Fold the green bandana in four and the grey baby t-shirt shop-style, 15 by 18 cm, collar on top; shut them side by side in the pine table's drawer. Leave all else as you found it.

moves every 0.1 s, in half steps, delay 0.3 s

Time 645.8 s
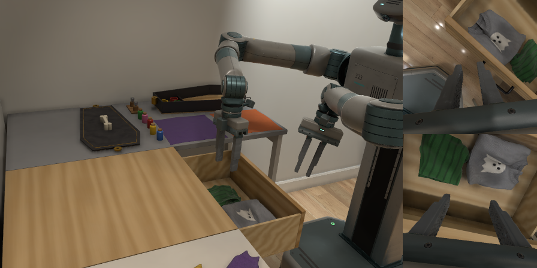C525 R530652527499600492553494415074e535571616 L592652517475596489407479529027e610573442

R502492511500494500500 L504502508501496503500
R502484524501486503500e500490519 L505506516502490505500
R503474541503476503500e501480534 L507512528503484510500
R504468556504468506500 L506516538504480512500
R507466566504464506500 L507520541504476514500
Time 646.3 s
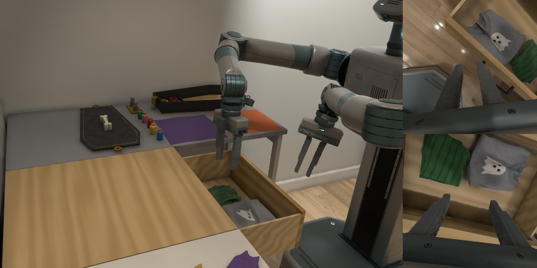C525 R530652528499600493555494417074e535571617 L592653518474596489406478527027e609573442

R508464570504462506500 L504522544503476516500
R507464572504460506500 L500524542503474516500
R507466572504460506500 L498524542505474516500
R509466573506460506500 L500526538505474516500e462540555
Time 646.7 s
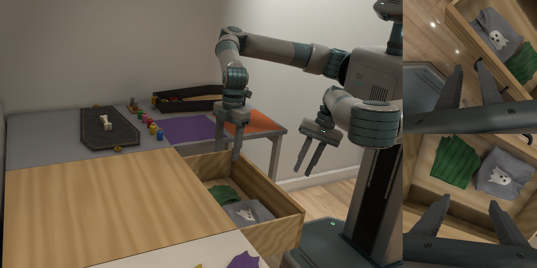C525 R531647537497600494569498428074e536567626 L593656524469594487406471516027e603578450

R511470573506460506500 L500526536507474517500e465524564
R511472573507460504500 L499528534505474516500e465512566
R511474573505458504500 L495528534505474516500e464508568
R513476574504458506500 L491528531505474516500e468504567
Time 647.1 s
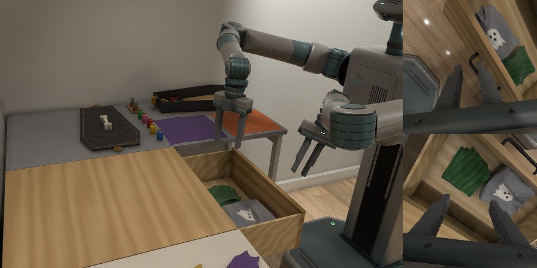C525 R532641550494600496585503447074e537564636 L592661531462591484408462500027e596584460

R513476574504458506500 L490530530505476516500e470502568
R513476574504458506500 L488532528505480516500e476508557
R514478575502458505500 L486532527506482515500e478502558
R515480573502458505500 L485534526506484513500e481500555
